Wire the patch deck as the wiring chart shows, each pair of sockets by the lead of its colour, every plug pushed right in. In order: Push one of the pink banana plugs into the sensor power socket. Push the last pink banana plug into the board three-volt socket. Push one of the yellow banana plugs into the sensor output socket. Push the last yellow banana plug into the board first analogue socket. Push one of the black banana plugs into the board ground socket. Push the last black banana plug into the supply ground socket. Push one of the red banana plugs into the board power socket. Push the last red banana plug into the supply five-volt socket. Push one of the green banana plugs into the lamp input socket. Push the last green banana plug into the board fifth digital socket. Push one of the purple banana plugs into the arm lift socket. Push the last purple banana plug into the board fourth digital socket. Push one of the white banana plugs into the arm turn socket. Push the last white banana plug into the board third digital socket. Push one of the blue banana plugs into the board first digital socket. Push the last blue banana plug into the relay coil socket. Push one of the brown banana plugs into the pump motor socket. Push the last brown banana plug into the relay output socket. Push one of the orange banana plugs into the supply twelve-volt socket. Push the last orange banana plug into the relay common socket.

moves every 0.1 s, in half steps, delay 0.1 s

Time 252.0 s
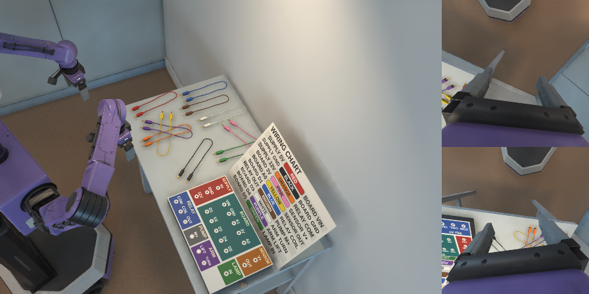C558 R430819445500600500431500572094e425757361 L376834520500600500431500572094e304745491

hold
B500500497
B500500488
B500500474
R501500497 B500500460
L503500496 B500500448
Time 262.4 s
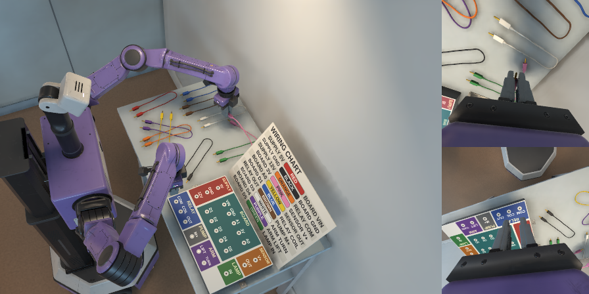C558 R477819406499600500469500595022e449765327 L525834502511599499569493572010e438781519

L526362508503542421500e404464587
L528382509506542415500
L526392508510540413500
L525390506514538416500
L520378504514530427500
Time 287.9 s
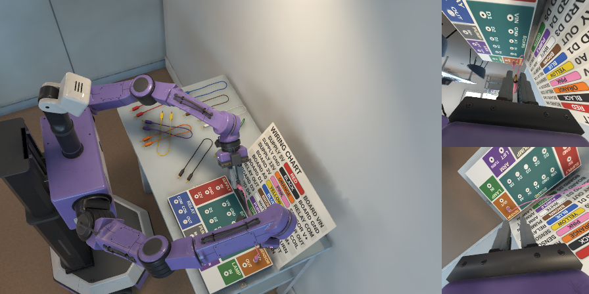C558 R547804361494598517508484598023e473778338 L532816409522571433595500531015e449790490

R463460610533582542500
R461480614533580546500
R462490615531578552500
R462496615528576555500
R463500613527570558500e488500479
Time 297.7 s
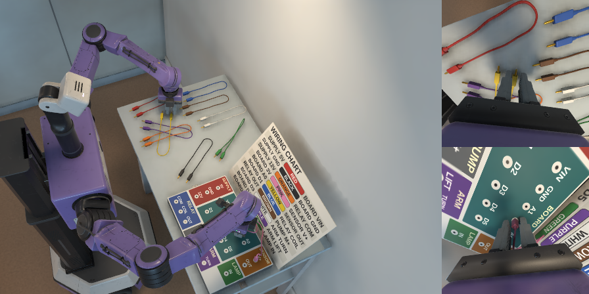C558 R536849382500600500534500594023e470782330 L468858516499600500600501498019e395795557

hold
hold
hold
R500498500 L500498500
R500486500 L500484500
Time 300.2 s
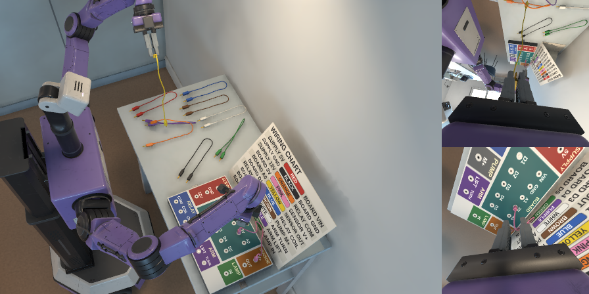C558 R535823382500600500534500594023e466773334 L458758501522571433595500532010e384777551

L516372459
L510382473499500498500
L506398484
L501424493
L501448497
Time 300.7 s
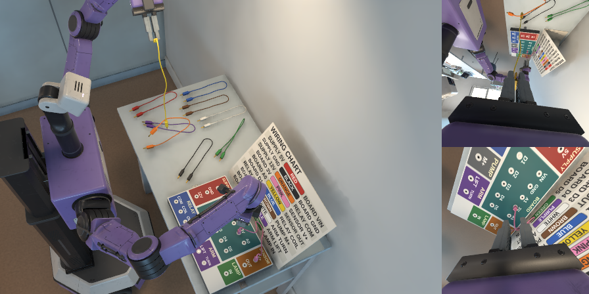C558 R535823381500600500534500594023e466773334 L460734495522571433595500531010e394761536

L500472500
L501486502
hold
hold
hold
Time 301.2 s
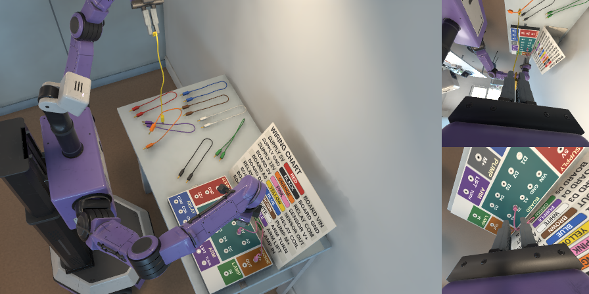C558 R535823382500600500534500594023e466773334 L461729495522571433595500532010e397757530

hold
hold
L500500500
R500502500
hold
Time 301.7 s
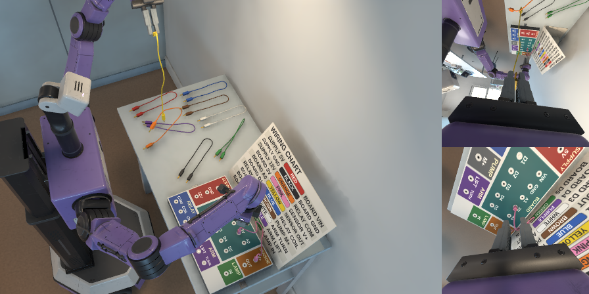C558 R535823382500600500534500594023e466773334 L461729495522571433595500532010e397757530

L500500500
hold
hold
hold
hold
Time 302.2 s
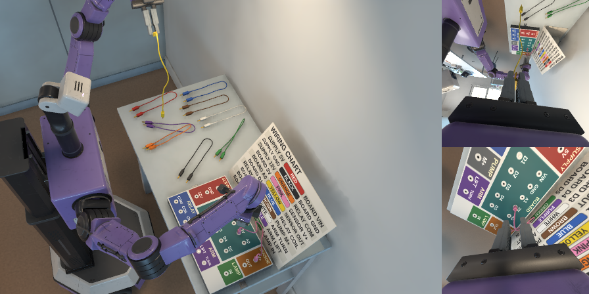C558 R536824382500600500534500594023e466773334 L461729495522571433595500531010e397757530

hold
hold
hold
hold
L503508501
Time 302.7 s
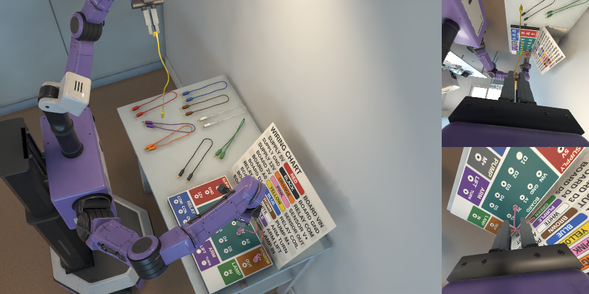C558 R536824382500600500534500594023e466773334 L461729495522571433595500532010e397757530

L505520502
L512546503e490528536
L518572505e485540552
L526600508e480554565
L531618510e477560568
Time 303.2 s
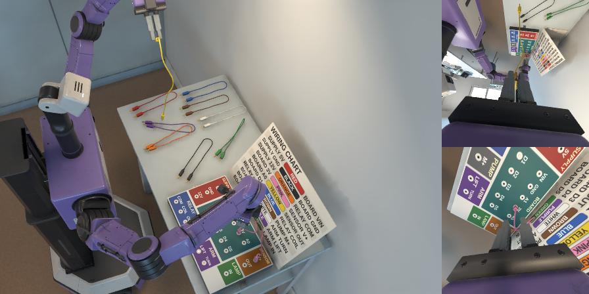C558 R536824381500600500534500594023e466773334 L463736495522571433595500531010e396760534

L535632503
L539636495
L544638472
L549638450
L556638423
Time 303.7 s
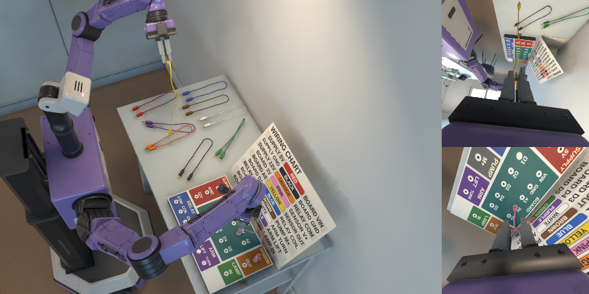C558 R535824382500600500534500594023e466773334 L470762494522571433595500531010e392772546

R497498504502502499500 L560638403
R488496517507508501500 L565638390e547520500
R478490537516518506500 L566638387
R457482569528534513500 L568638386
R441474601539550521500e490490498 L567632384
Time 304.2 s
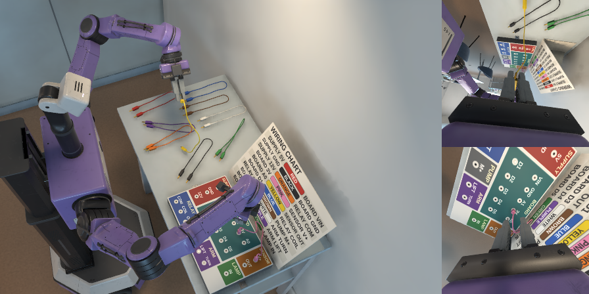C558 R534823385499600505539496592023e466773333 L483790474522571433595500531010e398777548

R425468626547562529500e487490495 L567618384
R417462639551568538500e488494493 L567600384
R414460645552568544500e488494493 L565582385
R414456645553566550500e490496494 L565572390
R416456641550562554500e493498494 L556568403
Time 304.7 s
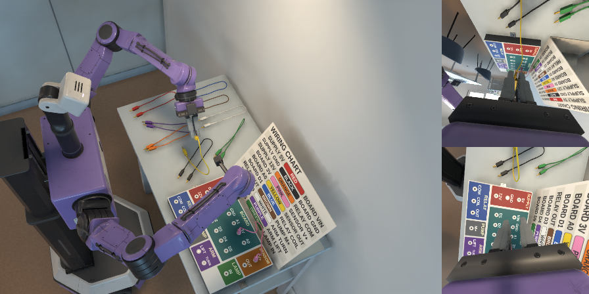C558 R519817410487592538575484564023e463771333 L496811452522571433595500531010e415777541

R422458630545556554500e496500495 L547566422
R437466605535544546500e500502496 L531552448
R453474578525530535500 L519534469
R472484544517518521500
R486492522510508511500
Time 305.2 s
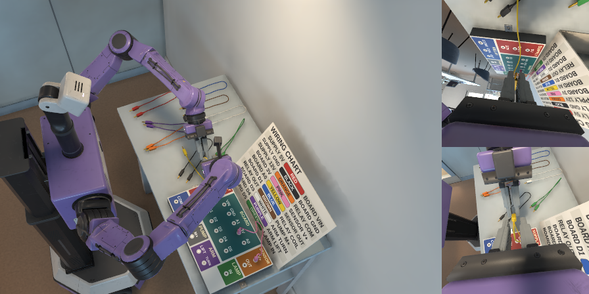C558 R506810432479573565594498533023e463770333 L503822439522571433595500531010e427778531

hold
hold
hold
R498508501
R496520502
R495540504
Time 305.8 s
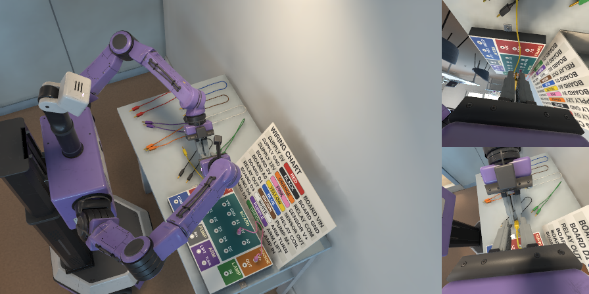C558 R505809433478571567595500531023e463771332 L503822439522571433595500531010e428778531

R494554510
R494552512
R494538512
R495522509
R498508505500500500478
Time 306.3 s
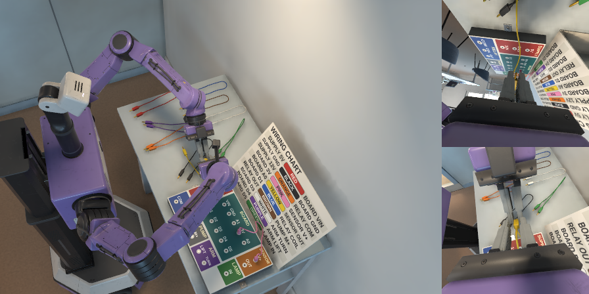C558 R504818435478571567595500531023e464772332 L503822439522571433595500531010e428778531

hold
R500500500
hold
L503500501500500500515
L503500501500500500508
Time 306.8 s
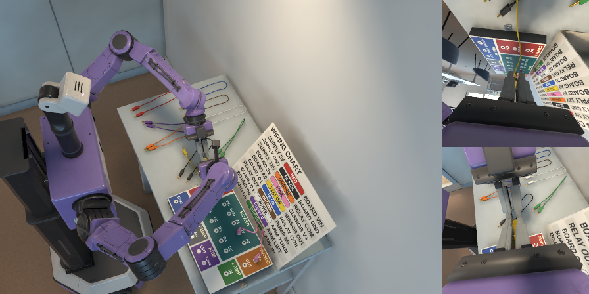C558 R504819436478571567595500531011e465772333 L503822438522571433595500531010e428778531

hold
hold
L498500501
L495496509
L490492520
L480486542506498504500
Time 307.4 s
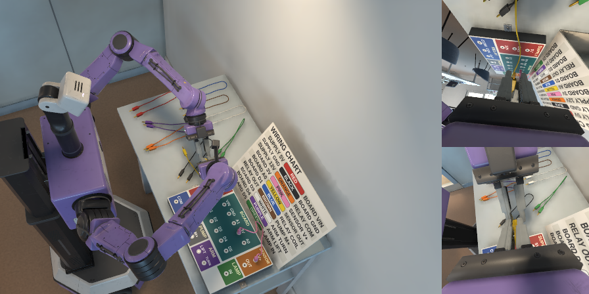C558 R504819436478571567595500531011e465772333 L503822439522571433595500531018e428778531

L470484563518496509500
L455490574535492519500
L443502580553488528500e460436477
L432522581570482536500e466426452
L427542583580478538500e476424434
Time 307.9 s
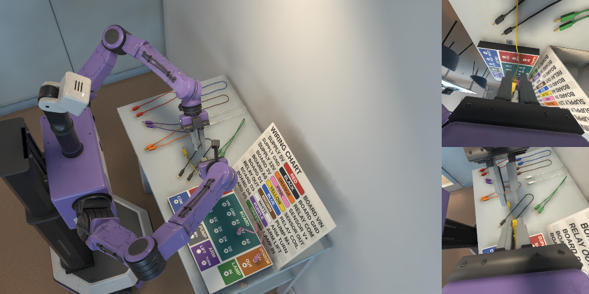C558 R504819436478571567595500531011e465772333 L497820450519581444594502535018e421772532

L430562582581478535500e486432427
L437574574574480529500e495446429
L452572558556484520500
L470560539537490513500
L483540521
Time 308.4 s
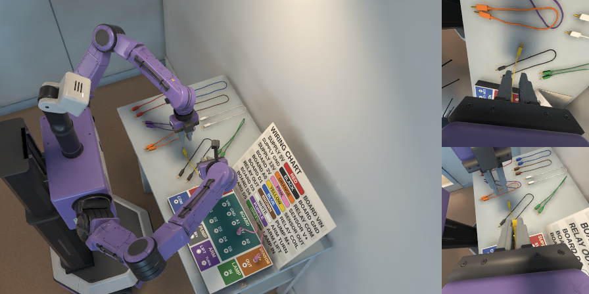C558 R504819436478571567595500531011e465772333 L484831465503600491588502548018e418760521

L494520510509498505500
L497508504
hold
hold
L499514512500508500500
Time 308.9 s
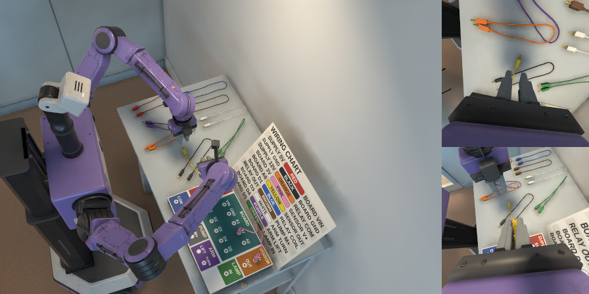C558 R504819436478571567595500531011e465772333 L482836468500600500586500550018e419760518

L495532522500514500500
L496566533500520500500
L495594536500522500500
L497610526e529542528
L498608514500510500500e533540518
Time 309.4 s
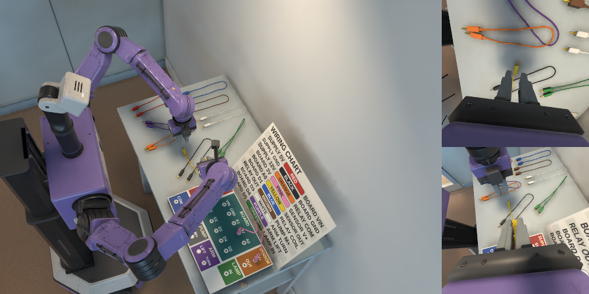C558 R504819436478571567595500531011e465772333 L482844472500600500590500543018e420763522

L497582504e528532509
L498552501
L499524498
L500510500499500498482
hold
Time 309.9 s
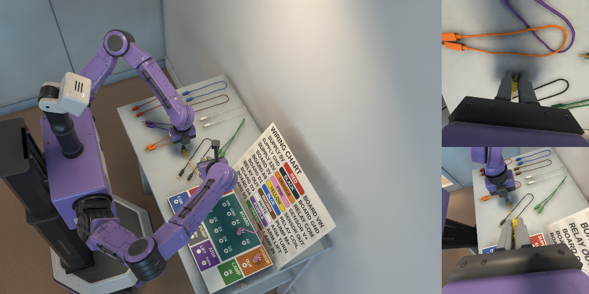C558 R504819436478571567595500531011e465772333 L481860473499600500592501539018e425769524

hold
hold
L500496500
R501500497501498497500 L500482500
R504500489502494495500 L501460497
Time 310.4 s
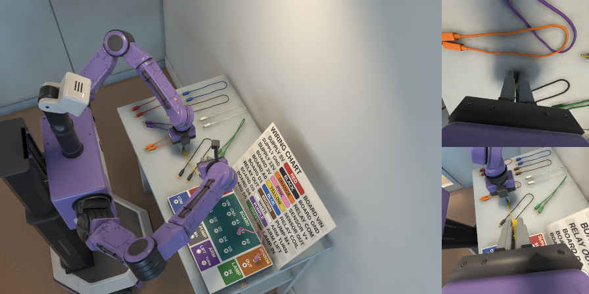C558 R504819436478571567595500531011e465772333 L481860473500600500592500539010e425769524

R514500465505482482500 L507418486495500498500
R527500434510468469500 L518376467485502496500
R544500397516450450500 L537340434468504489500e473482508
R558500369519434438500e491574434 L557322400452506483500e488496508
R567502347517422428500e490574441 L574332370436506477500
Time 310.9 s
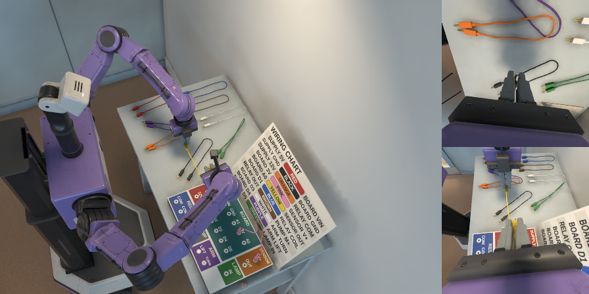C558 R508819425478570568586481548011e464777327 L485840467504599490593500538010e420765524

R572506338508416423500e492562455 L584356354426508475500
R573508331491410420500e496534478 L589398347423508472500
R574510328473408420500e499510494 L591434346427506472500
R574510324458406425500e503494507 L590466349438504476500
R577510320446408433500e509486514 L590482354453502480500
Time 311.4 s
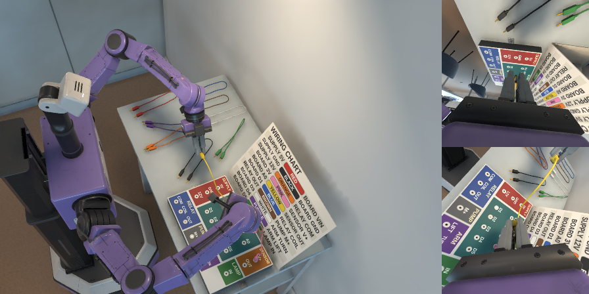C558 R522820393481582555526450583011e462788318 L501817439517583447595501532010e426770524

R577518320435422447500e509486515 L589492356470502488500
R573528326430442460500e510492513 L586498360483500492500
R562550351436466473500 L575502374
R550570381449482482500 L562502393
R532586423466494489500 L542502425
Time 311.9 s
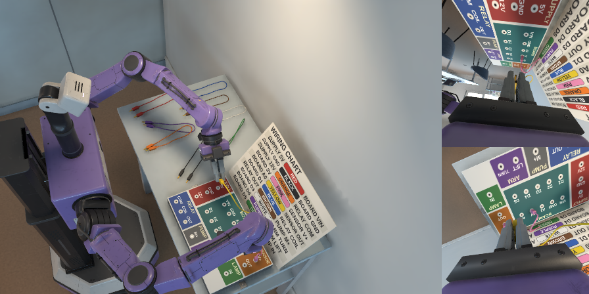C558 R536826360494599511474488596011e463787320 L518815412521571433595501531010e442779506

R516590459481498493500 L525500455
R506578484 L512502479
R501558497496500497500
R501534502
hold
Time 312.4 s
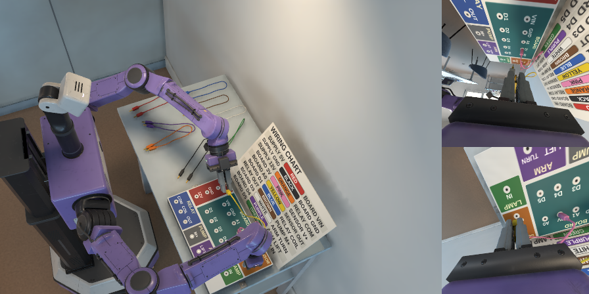C558 R539841352498600500472500596011e464792318 L522815404522571433595500531010e445782495

L500500500
hold
hold
hold
hold
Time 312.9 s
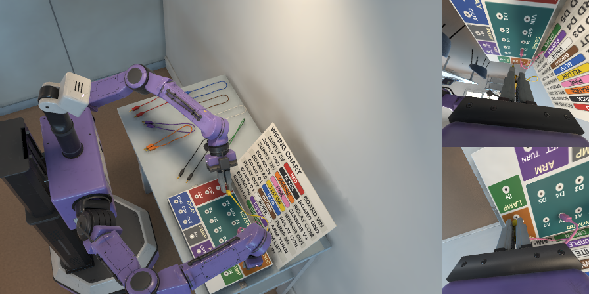C558 R539843352498600500472500596011e464793318 L522815404522571433595500531010e445782494

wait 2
R498502501
R499508503
R497512504
R499514503
R499514503
R498516501
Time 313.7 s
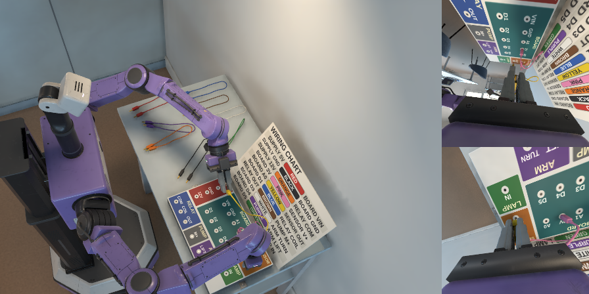C558 R539844353498600500472500596011e464793318 L522815404522571433595500531010e445782494

R498516501
R500516500
R500516500
R500516500
R500518500
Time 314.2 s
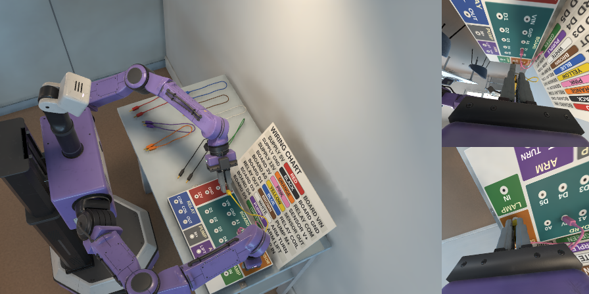C558 R539847353498600500472500596011e464794317 L522815404522571433595500531010e445782494

R500520500
R500520500
R500522500
R500520500
hold
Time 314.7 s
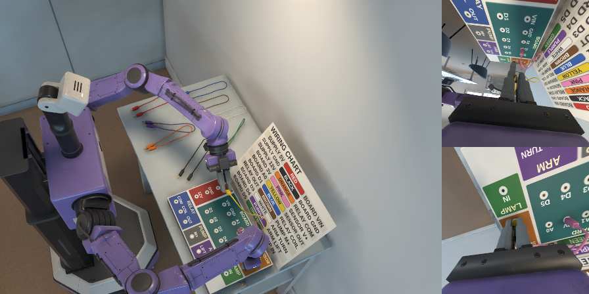C558 R539849353499600500472500596011e464795317 L522815404522571433595500531010e445782494

hold
hold
R499506498
R499500498500500500500e498506496
Re498506496
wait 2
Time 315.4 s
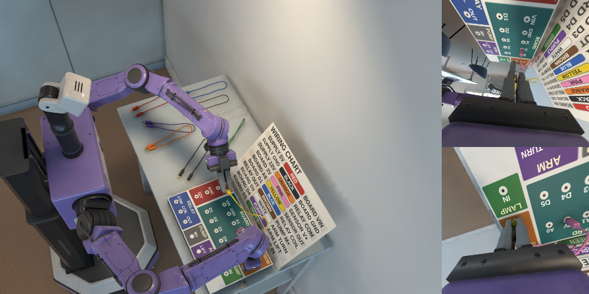C558 R539849353498600500472500596011e464795317 L522815404522571433595500531010e445782495

hold
hold
R500498500500500500515
R500498500500500500512
hold
hold
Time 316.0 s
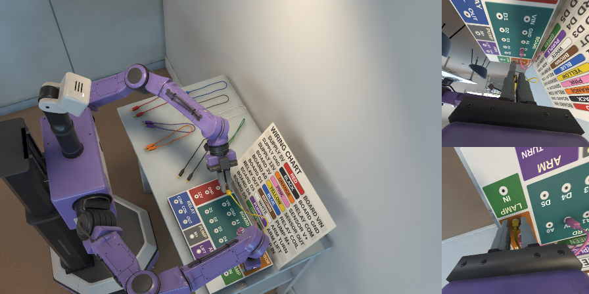C558 R539849353499600500472500596022e464795317 L522815404522571433595500531010e445782494

R498498501
R498484501
R500464500
R500426500
R500392500
R499366503503506501500e501452522
